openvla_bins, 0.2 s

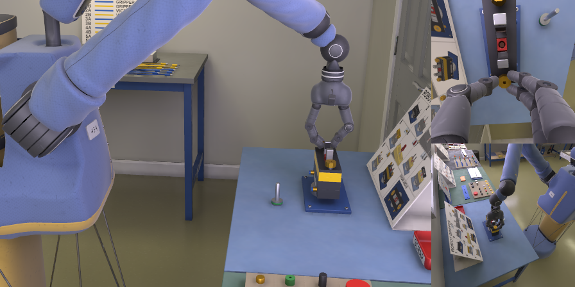R 317 -8 1615, -1 94 34, -97 -9 21, 14, tips 0 -19 176, 15 17 177, -15 18 177. Base. Camera 680, 1 -94 -34

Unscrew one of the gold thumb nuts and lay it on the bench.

128 127 129 129 73 107 0 128 115 137 128 138 133 128 139 134 128 128 128
